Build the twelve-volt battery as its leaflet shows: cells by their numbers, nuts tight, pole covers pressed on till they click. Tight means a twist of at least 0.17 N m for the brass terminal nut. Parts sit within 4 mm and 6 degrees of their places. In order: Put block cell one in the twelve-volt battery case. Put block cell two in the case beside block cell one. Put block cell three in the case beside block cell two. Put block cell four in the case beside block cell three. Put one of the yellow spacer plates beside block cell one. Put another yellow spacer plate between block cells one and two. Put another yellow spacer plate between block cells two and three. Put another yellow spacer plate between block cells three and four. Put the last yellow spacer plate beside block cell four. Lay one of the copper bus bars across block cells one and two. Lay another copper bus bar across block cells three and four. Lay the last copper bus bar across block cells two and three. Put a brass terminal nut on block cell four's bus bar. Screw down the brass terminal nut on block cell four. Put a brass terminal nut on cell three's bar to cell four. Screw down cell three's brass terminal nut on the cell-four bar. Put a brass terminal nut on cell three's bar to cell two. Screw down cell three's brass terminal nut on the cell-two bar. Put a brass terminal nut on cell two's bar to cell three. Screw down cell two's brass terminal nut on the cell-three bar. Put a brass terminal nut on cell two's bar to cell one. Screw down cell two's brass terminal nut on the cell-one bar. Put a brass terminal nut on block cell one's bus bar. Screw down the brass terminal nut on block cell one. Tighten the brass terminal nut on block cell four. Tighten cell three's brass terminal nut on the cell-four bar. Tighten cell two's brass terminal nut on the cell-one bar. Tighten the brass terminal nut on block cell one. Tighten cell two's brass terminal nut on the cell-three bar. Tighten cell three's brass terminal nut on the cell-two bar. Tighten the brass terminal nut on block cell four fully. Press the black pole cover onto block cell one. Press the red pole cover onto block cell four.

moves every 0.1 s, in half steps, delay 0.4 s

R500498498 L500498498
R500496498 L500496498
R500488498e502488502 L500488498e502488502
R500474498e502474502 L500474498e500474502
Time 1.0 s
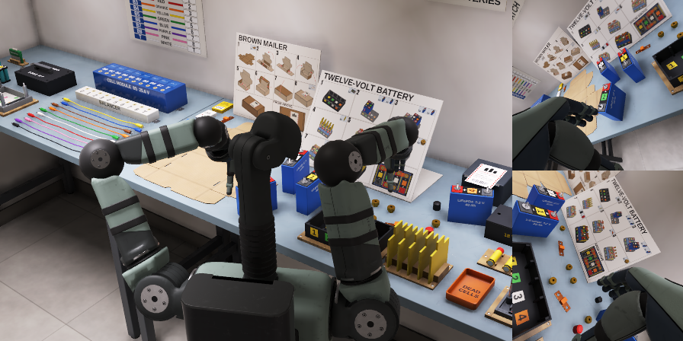C529 R569717618500600499522501598080t513490603i518589604m503590605r489590602e528658537 L473712617500600499479499402081t513510603i518411604m503411605r489410602e409664563

R502462496e500464504 L500462496e500464502
R502454496e502460502 L500454496e502458502
R500446498e504456500 L502446498e504454500
R500446498e504456500 L502446498e504454500
R500454498e502458502 L500454498e502458500
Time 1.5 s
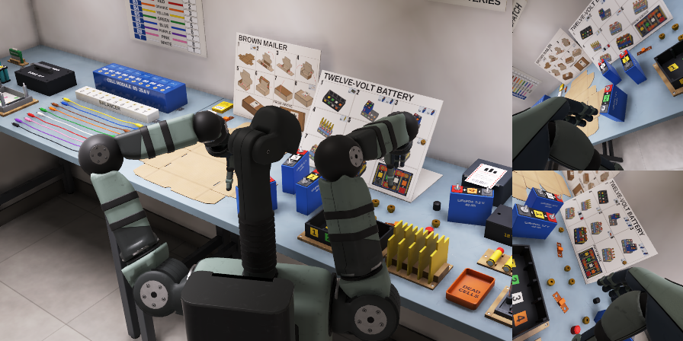C529 R569712618499600499522501598080t513490603i518589604m503590605r489590602e528653536 L473707618500600499479499402081t513510603i518411604m503411605r489410602e409660562

R500458498e502460504 L500458498e502458502
R500458498e502460504 L500458498e502458502
R502460498e500460504 L500460498e500460504
R502460498e500460504 L502460496e500460504
R500458498e500458504 L502458496e502458502
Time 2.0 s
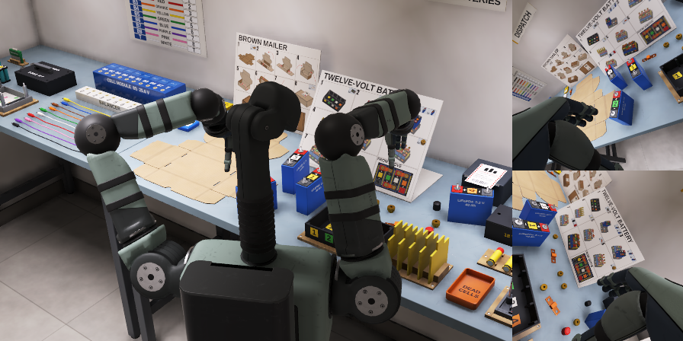C529 R569699618499600499522501598080t513490603i518589604m503590605r489590602e529641536 L473694618500600499479499402081t513510603i518411604m503411605r489410602e410648562

R500458496e500458502 L500458498e502458502
R500456496e502458502 L500456498e502458502
R500456498e502458502 L500454498e502458502
R500458498e502460504 L500456498e502458502
R502460498e502460504 L500460498e500460502
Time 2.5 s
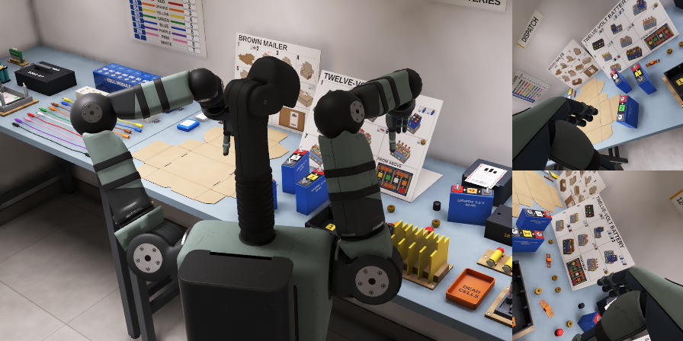C529 R569688618500600499522501598080t513490603i518589604m503590605r489590602e528630536 L473683617500600499479499402081t513510603i518411604m503411605r489410602e410636562

R502460498e502460504 L502460496e500460502
R500464498e500460504 L502464496e500460504
R500472496e499464506 L500472498e499466506
R500486496e499480506 L500486498e499482506
hold
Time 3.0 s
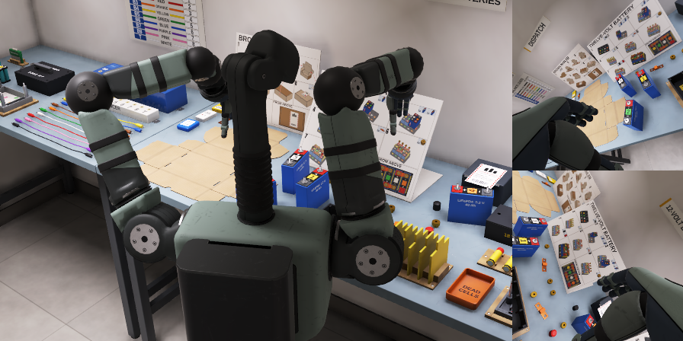C529 R570676618500600499522501598080t513490603i518589604m503590605r489590602e529619536 L473671618500600499479499402081t513510603i518411604m503411605r489410602e410625562

hold
hold
hold
hold
Re510496497
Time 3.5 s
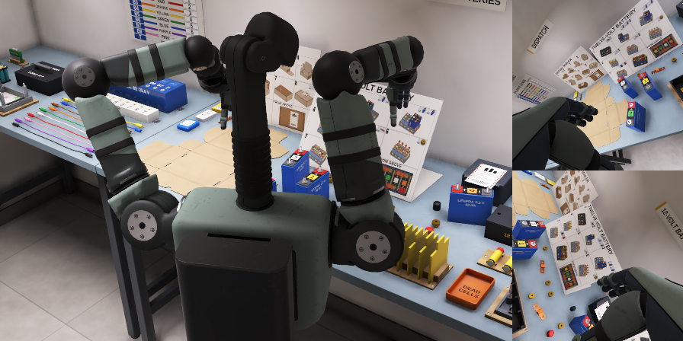C529 R569673618500600499522501598080t513490603i518589604m503590605r489590602e528614537 L473668618500600499479499402081t513510603i518411604m503411605r489410602e409620563

Re519490488 L500498498
R502498498e526488482
Re525490484
hold
hold
hold
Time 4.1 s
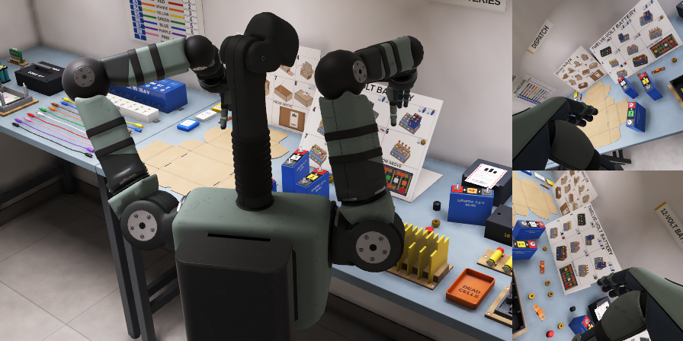C529 R569673618500600499522501598080t513490603i518589604m503590605r489590602e531612534 L473668618500600499479499402081t513510603i518411604m503411605r489410602e409620563

B501501499
B504505491
B511512476
B518520460
B525527447
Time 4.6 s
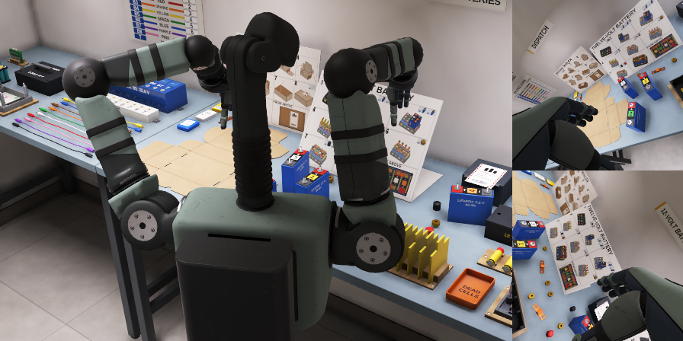C529 R569673618500600499522501598080t513490603i518589604m503590605r489590602e533611533 L473668618500600499479499402081t513510603i518411604m503411605r489410602e409620563

B530532438
B534534432
R498498498 B535535429
B534535429
B531533434
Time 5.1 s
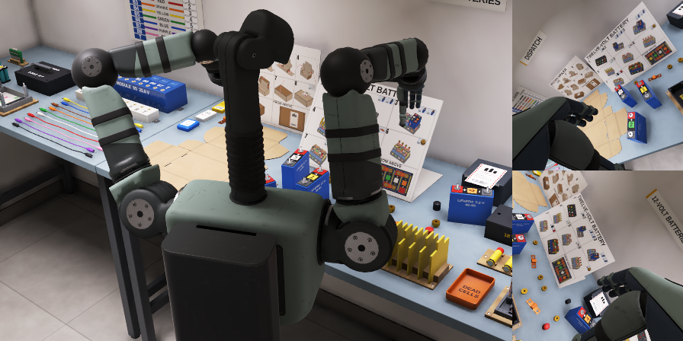C529 R577673616499600499535501594080t513490603i518589604m503590605r489590602e529612538 L482668628500600499466499406081t513510603i518411604m503411605r489410602e412620587

B527528444
B521522455
B514515469
B507508485
hold
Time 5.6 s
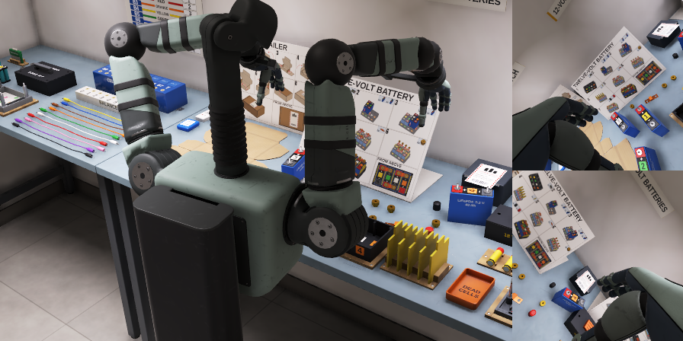C529 R590673613499600499555501583080t513490603i518589604m503590605r489590602e525611546 L500668647500600499445499416081t513510603i518411604m503411605r489410602e420620619

hold
hold
hold
hold
hold
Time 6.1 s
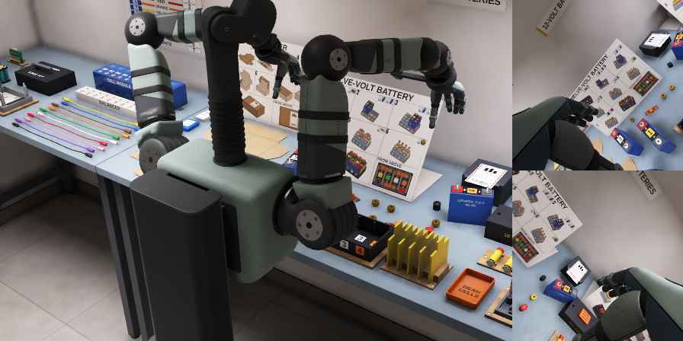C529 R595673610499600499563501577080t513490603i518589604m503590605r489590602e523611550 L509668653500600499437499422081t513510603i518411604m503411605r489410602e427620632

Rr500497501
Ri501500500m501500500r500480499
Ri502500500r501451484 L497496494
Rm502500500r502449462
Rr502466457
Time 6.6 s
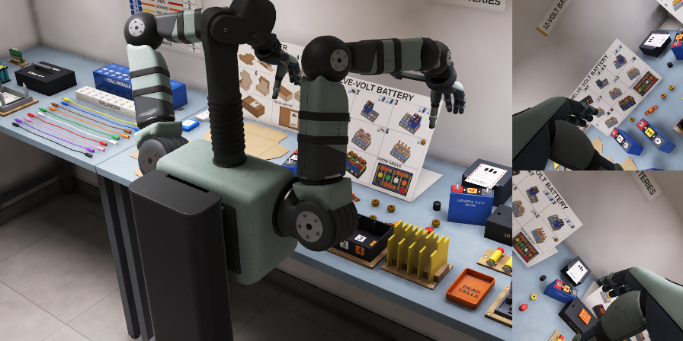C529 R595673611499600499563501578080t513490603i518589604m503590605r489590602e523611550 L509668653500600499437499422081t513510603i518411604m503411605r489410602e427620632

hold
hold
Rr500500495
Rr500500497 L492500501
L471500517
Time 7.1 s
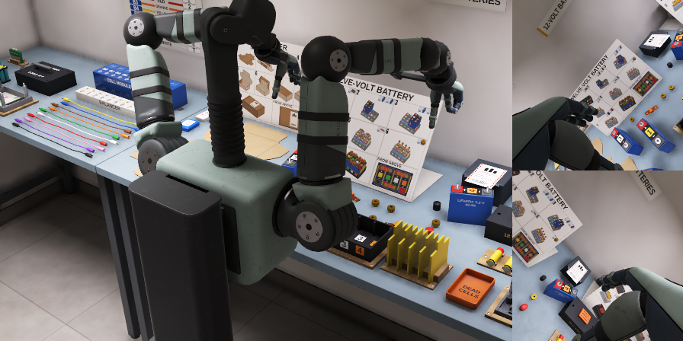C529 R595673610499600499563501577080t513490603i520589604m505590605r491534565e523611550 L508668653500600499437499422081t513510603i518411604m503411605r489410602e427620632

L445498537
L419498556
L400500569
L392500576
L392498576
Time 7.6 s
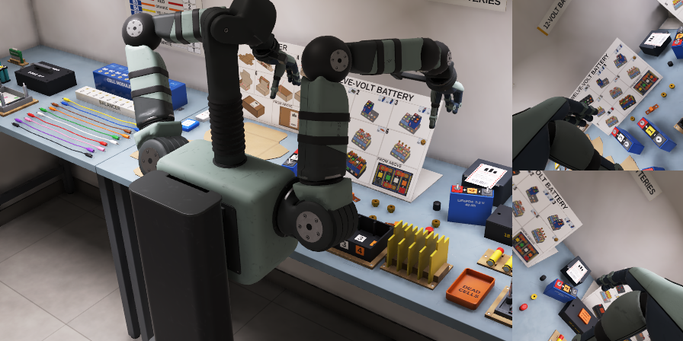C529 R595673610499600499563501577080t513489603i520589604m505590605r491534556e523611550 L505668656500600499437499422081t513510603i518411604m503411605r489410602e421623634

L396498574e443554513
L412498564
L440500544
L472498519
L494498503
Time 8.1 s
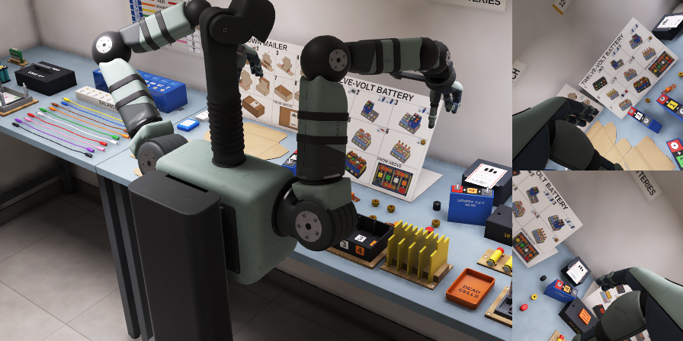C529 R594673610499600499563501578080t513489603i520589604m505590605r491534556e523611550 L477668676501600499437500422081t513510603i518411604m503411605r489410602e401636637

hold
hold
hold
hold
hold
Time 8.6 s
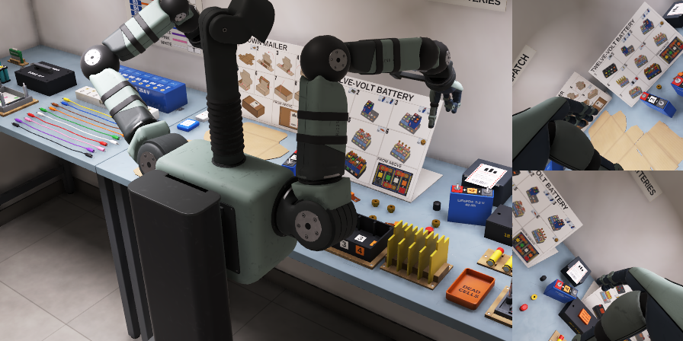C529 R595673610499600499563501577080t513489603i520589604m505590605r491534556e524611550 L466668684500600499437499422081t513510603i518411604m503411605r489410602e398640638

R500498496 L503496494
hold
hold
hold
hold
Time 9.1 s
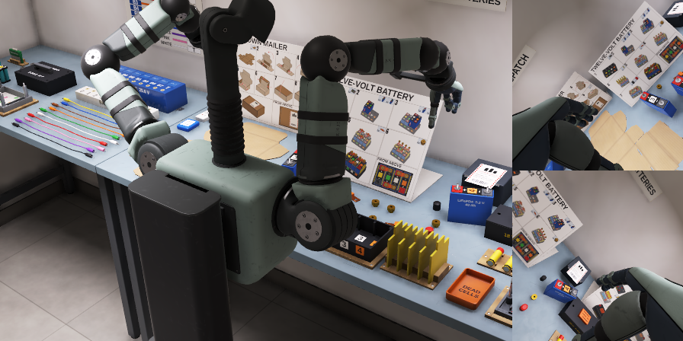C529 R594673610499600499563501577080t513489603i520589604m505590605r491534556e523611550 L466668684500600499437499422081t513510603i518411604m503411605r489410602e398640638

hold
R498506500498496500500
R493520509494488501500e515504507
R486536523486476501500e527506512
R477554536482464502500e540510516
R466566545478454502500e548516520
R452574551478444502500e556522521
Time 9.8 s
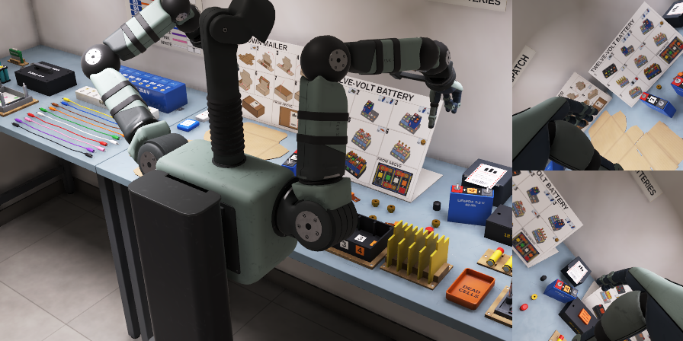C529 R594673611499600498561502579080t513489603i520589604m505590605r491534556e524612551 L467668684500600499437499422081t513510603i518411604m503411605r489410602e398640638

R443574553480434504500e564526522
R435570554485428507500e570534524
R431562555491426509500e572540523
R428552551497426510500e572544521
R430538547505430512500e570546518
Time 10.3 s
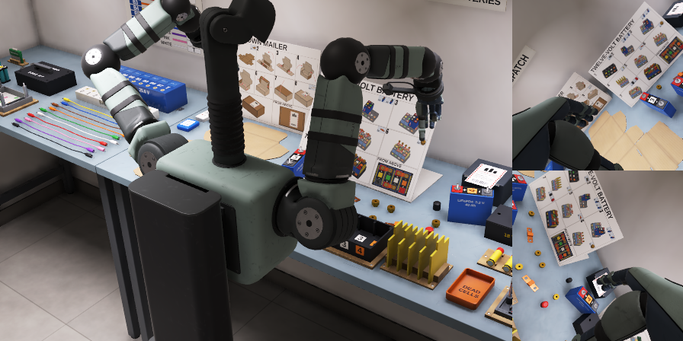C529 R587688621501598481531517594080t513489603i520589604m505590605r491534556e534615555 L467668684500600499437499422081t513510603i518411604m503411605r489410602e398640638

R435524540511434513500e564550514
R447510535515440515500e559550513
R460500528517450514500e553548509
R470494521517460512500e545544506
R477492516517468510500e534538503
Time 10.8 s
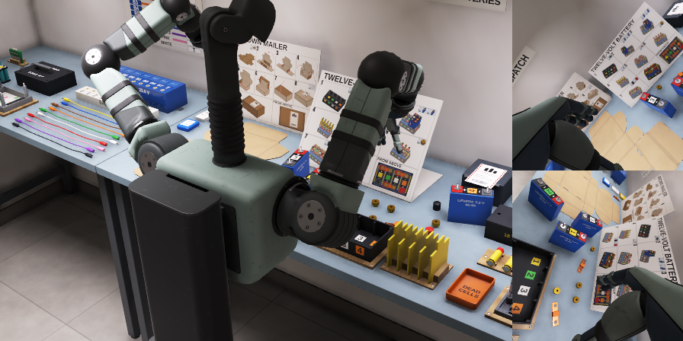C529 R566704637508598480458522588080t513489603i520589604m505590605r491534556e556628561 L467668684500600499437499422081t513510603i518411604m503411605r489410602e398640638

R487490509515476509500e526528504
R492492505509486505500e516520503
R496496500504494502500
hold
L500498496
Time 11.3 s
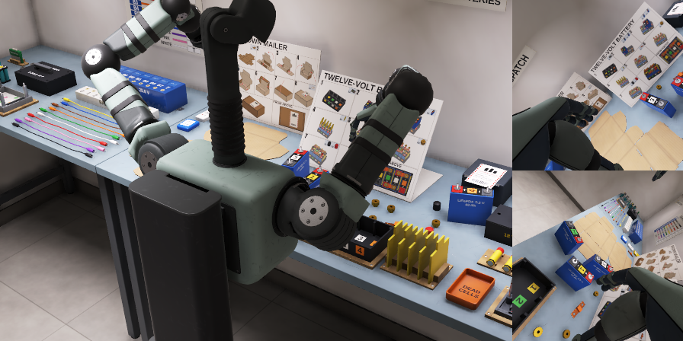C529 R557704644501600497425503566080t513489603i520589604m505590605r491534556e567637561 L467668684500600499437499422081t513510603i518411604m503411605r489410602e398640638

hold
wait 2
R502498496
R501496494
hold
R499498494
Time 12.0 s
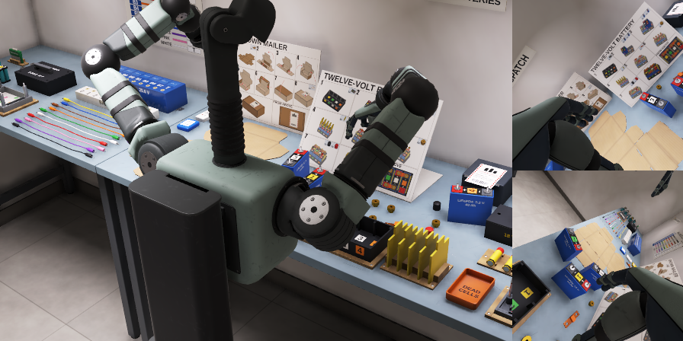C529 R556703645500600499422500563080t513489603i520589604m505590605r491534556e568638561 L467668684500600499437499422081t513510603i518411604m503411605r489410602e398640638

hold
hold
R481512514t500502501i500496501m500498500
R459528530t500505501i500492501m500495500
R434544548t500508501i500489501m500492500
R417558562502498500500t500510501i500489500m500490500
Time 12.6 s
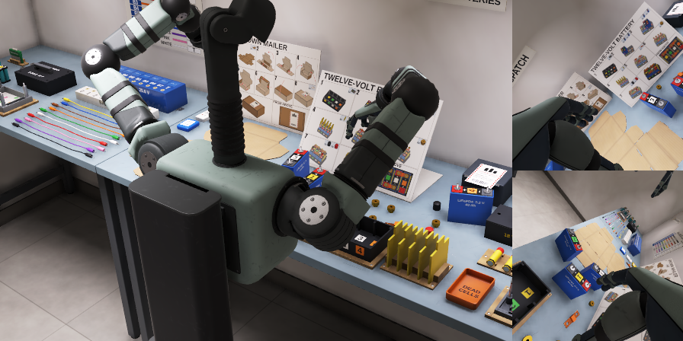C529 R556703645500600499422500563080t513489603i520589604m505590605r491534556e568638561 L467668684500600499437499422081t513510603i518411604m503411605r489410602e398640638

R410568569t500511500i500496500m500489500
R412574566t500505500i500496500m500495500
R421578559t500504500i500497500m500495500
R432578550t500503500i500499500m500498500
R455566532t500514500i500495500m500493499r500500498
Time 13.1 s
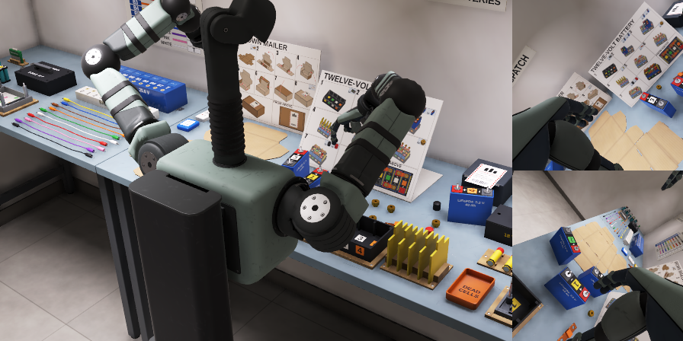C529 R544712655500600500422500563070t513497605i520578606m505582605r491534556e562644572 L467668684500600499437499422081t513510603i518411604m503411605r489410602e398640638

R477550514t500502500i500499500m500498500r500500499
R494526503t500508500i500494500m500495500
Rt500495500i500501500m500501501r500500501
Rm500501500
R500498496
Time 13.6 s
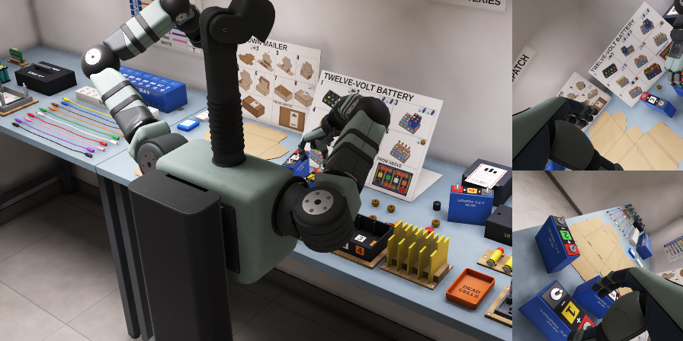C529 R524734671500600500422500562050t513510605i520572605m505572605r491534555e548663589 L467668684500600499437499422081t513510603i518411604m503411605r489410602e398640638

R500502496
R500520496
R502536496
R502538496500500502500
R502532496
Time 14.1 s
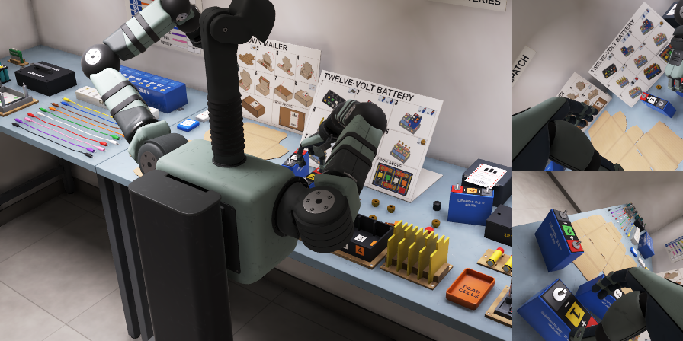C529 R523736671500600500422500562053t513507605i520572605m505572605r491534556e548664589 L467668684500600499437499422081t513510603i518411604m503411605r489410602e398640638

R500518496
R500504496
hold
hold
Rt500501500i500499500m500498500
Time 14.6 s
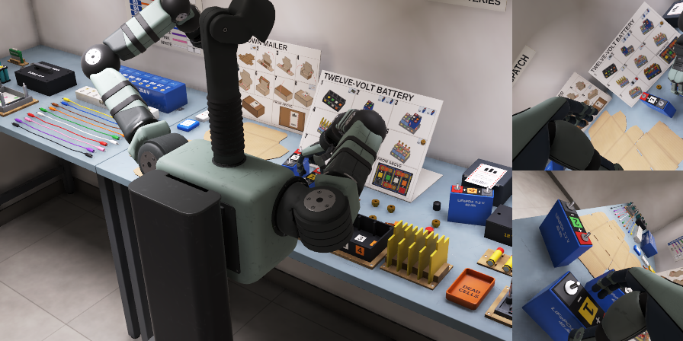C529 R524745671499600500422499562053t513506605i520572605m505572605r491534556e548669591 L467668684500600499437499422081t513510603i518411604m503411605r489410602e398640638

Rt500504500i500496500m500495500
hold
Rt500504500i500496500m500495500
Rt500504500i500495500m500495500
Rt500504500i500495500m500495500
Rt500504500i500495500m500495500
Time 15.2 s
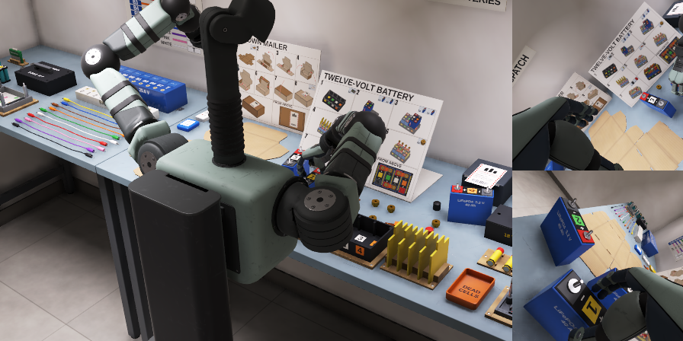C529 R524745671499600500422499562049t513508605i520570605m505569605r491534556e548669591 L467668684500600499437499422081t513510603i518411604m503411605r489410602e398640638

Rt500504500i500495500m500501500
Rt500504500i500499500m500501500
Rt500506499i500497499m500496499
Rt501518496i499491498m500490497r500500498
Rt502529491i499484496m499484495
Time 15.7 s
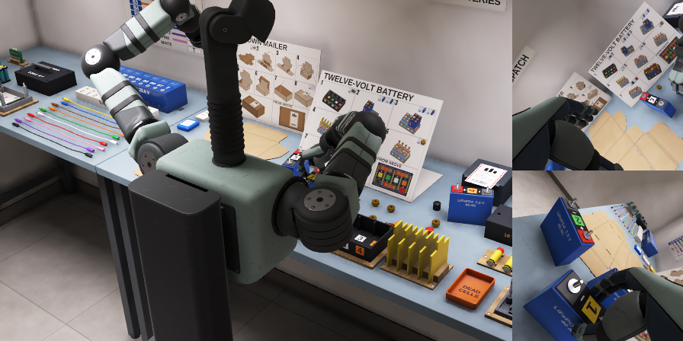C529 R523745671499600500422499562038t513513605i520564606m505564605r491534556e548669591 L467668684500600499437499422081t513510603i518411604m503411605r489410602e398640638

R500494496t503531490i499483496m499484495r500500497
R499476494t503531489i498481495m499482494
R503452486r500500498
R509428463i498482496r500500498
R514416434m500484495r500500498
R518420410e552412435
R521432396r500500498
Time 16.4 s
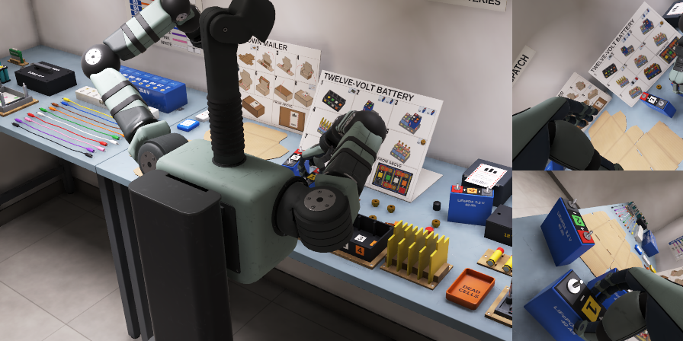C529 R524743670499600499422500562034t513516605i520563605m505562605r491534553e549666589 L467668684500600499437499422081t513510603i518411604m503411605r489410602e398640638

R523452396
R521470406
R516492428t502532489r500501498
R508510455
R504526478
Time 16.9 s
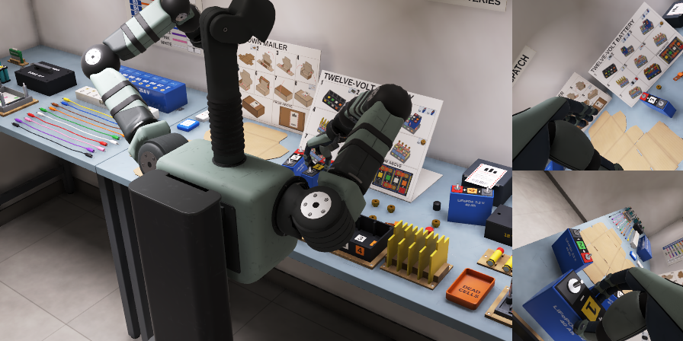C529 R527727653499600501422499563034t513516605i519563606m505562606r491534550e560647575 L467668684500600499437499422081t513510603i518411604m503411605r489410602e398640638

R501530492
R500518498r500501499
hold
hold
R499492494
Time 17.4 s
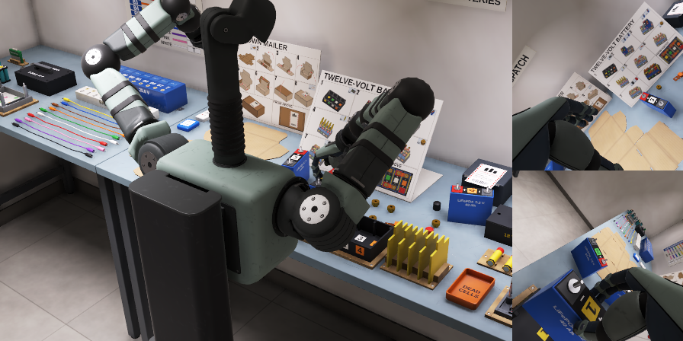C529 R531728637499600500422499563034t513516605i519562606m505562606r491535548e567641565 L467668684500600499437499422081t513510603i518411604m503411605r489410602e398640638

hold
R500496498
R498498500502498500500
R498502498
R498504496
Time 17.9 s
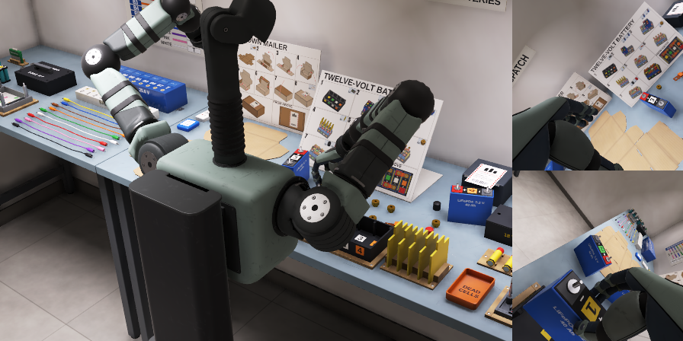C529 R531730637499600500422499562034t513516605i519562606m505562606r491536547e567642566 L467668684500600499437499422081t513510603i518411604m503411605r489410602e398640638

R500504496
R500504496
R500504496
R500504496
hold
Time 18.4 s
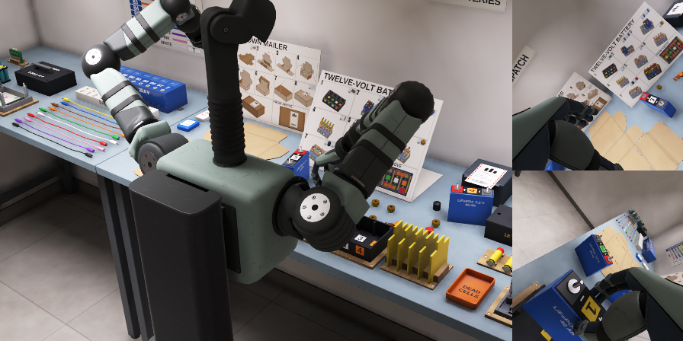C529 R531732637499600501421499562034t513516605i519562606m505562606r491536547e567643567 L467668684500600499437499422081t513510603i518411604m503411605r489410602e398640638

hold
hold
hold
R500508496
R500524498
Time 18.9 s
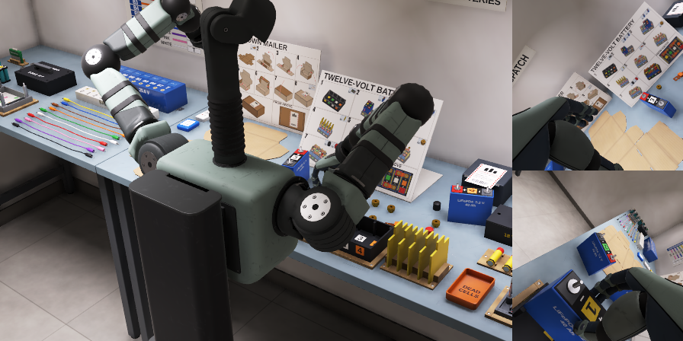C529 R531734637499600501421499562034t513516605i519562606m505562606r491536547e567644568 L467668684500600499437499422081t513510603i518411604m503411605r489410602e398640638

R500530498
R500526498502500498500
R500518496
R497510494
R498502496
hold
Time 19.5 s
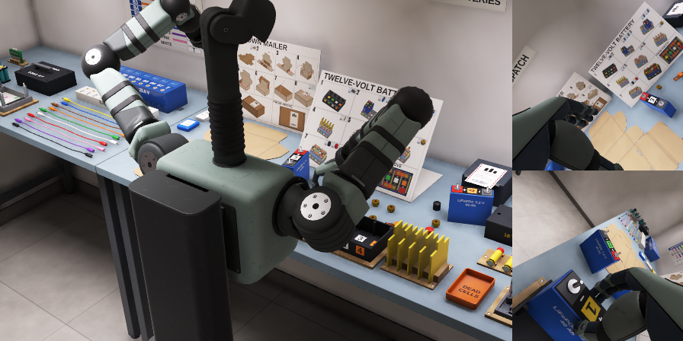C529 R531740637499600501421499562034t513516605i519562606m505562606r491536547e567648570 L467668684500600499437499422081t513510603i518411604m503411605r489410602e398640638

hold
hold
Re514514495
Re527528489
Re531534487
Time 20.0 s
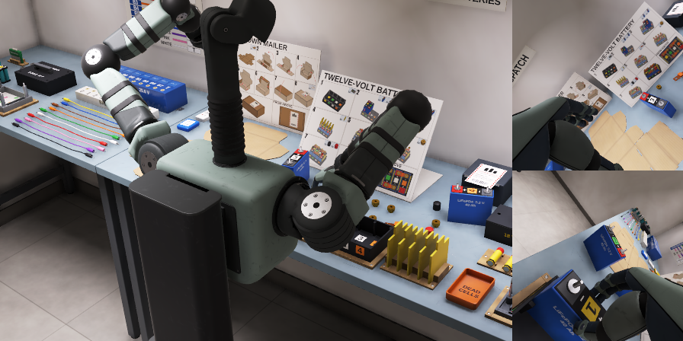C529 R530743637500600501421499562034t513516605i519562606m505562606r491536547e567649571 L467668684500600499437499422081t513510603i518411604m503411605r489410602e398640638

Re527536489
Re525538490
R500498496t501522494i499489497m500489496e519532492
Rt500505499i500497499m500497499e508518499
R500498496t500499500i500501500m500501500
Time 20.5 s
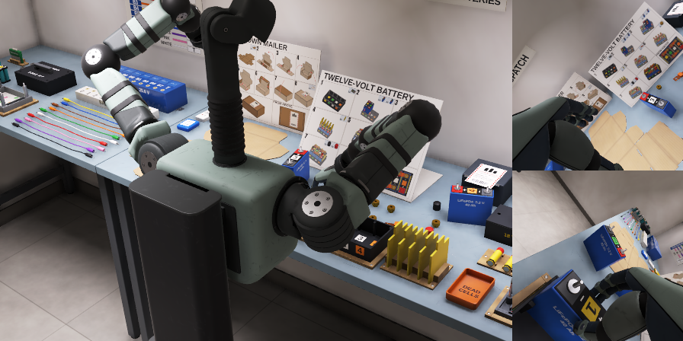C529 R530743637500600501421499562034t513516605i519562606m505562606r491536547e573656568 L467668684500600499437499422081t513510603i518411604m503411605r489410602e398640638

hold
Ri500501500m500501500
Rt500500499i500501500m500501500
R502500496t500497500i500504500m500504500
Rt500493500i500506500m500506500r500499503
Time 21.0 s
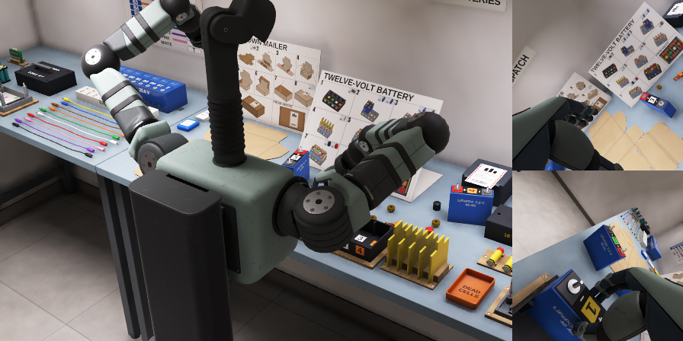C529 R530743637500600502421499562038t513513605i519564606m505564606r491536547e576660567 L467668684500600499437499422081t513510603i518411604m503411605r489410602e398640638

Rt500495500r500498505
Rt500498500i500502500m500502500r500498505
Rt500501500r500499505
Rr500500504
R500500496
hold
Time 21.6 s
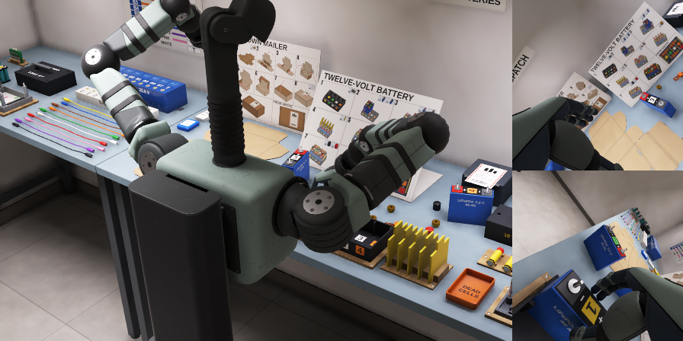C529 R530744637500600502421499562049t513508604i520570606m505570606r491534551e576660567 L467668684500600499437499422081t513510603i518411604m503411605r489410602e398640638

R500490496
R500468498
R496448500500502500500
R483440508500504500500
R462440520500510500500
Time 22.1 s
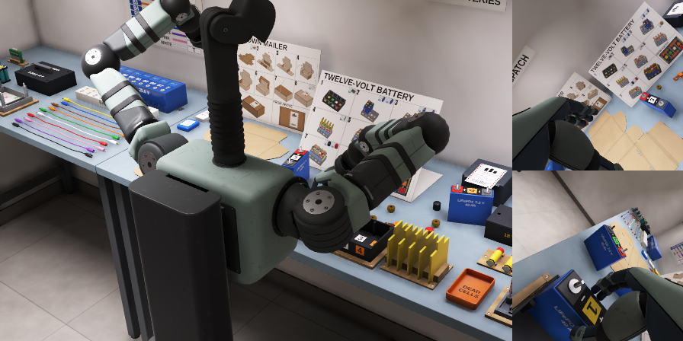C529 R530744637500600501421499562048t513509605i520569606m505569606r491534555e576660567 L467668684500600499437499422081t513510603i518411604m503411605r489410602e398640638

R433450536500516500500
R410462550498522500500
R399476559498526500500
R395488562500526500500
R395500560500526502500
